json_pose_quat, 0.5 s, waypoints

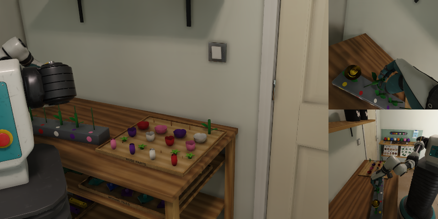R 697 -144 234, 0 0 -100, 70 -71 0, 3, tips 14 37 124, 24 55 125, 6 57 126, -10 41 61, -22 40 55. Base. Camera -948 -135 693, 87 -32 -37, -36 -93 -5
{"arm": {"position": [0.697, -0.144, 0.234], "rotation": [0.000, 0.925, 0.380, 0.000], "gripper": 0.003, "thumb": [0.014, 0.037, 0.124], "index": [0.024, 0.055, 0.125], "middle": [0.006, 0.057, 0.126], "ring": [-0.010, 0.041, 0.061], "little": [-0.022, 0.040, 0.055]}, "base": [0.000, 0.000, 0.000]}

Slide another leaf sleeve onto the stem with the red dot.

{"arm": {"position": [0.697, -0.143, 0.230], "rotation": [0.000, 0.925, 0.380, 0.001], "gripper": 0.000, "thumb": [0.014, 0.042, 0.123], "index": [0.023, 0.054, 0.125], "middle": [0.007, 0.053, 0.125], "little": [-0.021, 0.041, 0.055]}}
